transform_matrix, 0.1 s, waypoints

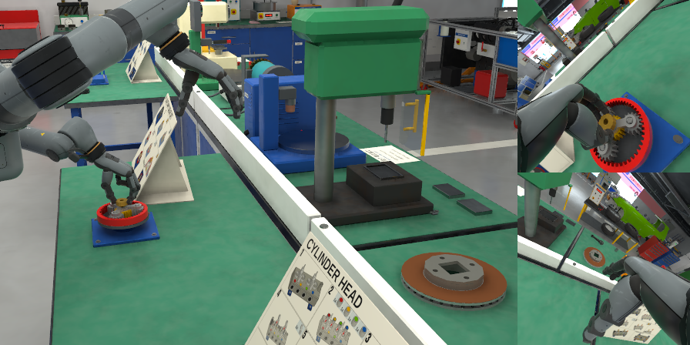R 480 -295 1256, 0 -1 -100, 87 -50 0, 96, tips 17 -13 122, 29 106 123, 6 107 125, -18 107 121. L 410 141 917, 1 -1 -100, -91 42 -1, 25, tips 16 -27 123, 26 -69 125, 6 -67 124, -13 -40 61. Base. Camera -58 -1397 1559, 48 81 -34, 86 -52 -1
right matrix: 0.498 0.867 0.001 0.480 0.867 -0.498 -0.005 -0.295 -0.004 0.003 -1.000 1.256; gripper: 0.096; thumb: 0.017 -0.013 0.122; index: 0.029 0.106 0.123; middle: 0.006 0.107 0.125; ring: -0.018 0.107 0.121
left matrix: -0.421 -0.907 0.007 0.410 -0.907 0.421 -0.013 0.141 0.009 -0.012 -1.000 0.917; gripper: 0.025; thumb: 0.016 -0.027 0.123; index: 0.026 -0.069 0.125; middle: 0.006 -0.067 0.124; ring: -0.013 -0.040 0.061
base: 0.000 0.000 0.000

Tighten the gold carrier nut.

right matrix: 0.496 0.868 0.001 0.480 0.868 -0.496 -0.003 -0.296 -0.002 0.002 -1.000 1.256
left matrix: -0.760 -0.649 0.009 0.410 -0.649 0.760 -0.023 0.140 0.009 -0.023 -1.000 0.917; gripper: 0.011; thumb: 0.018 -0.043 0.119; index: 0.025 -0.060 0.123; middle: 0.006 -0.061 0.122; ring: -0.013 -0.040 0.060
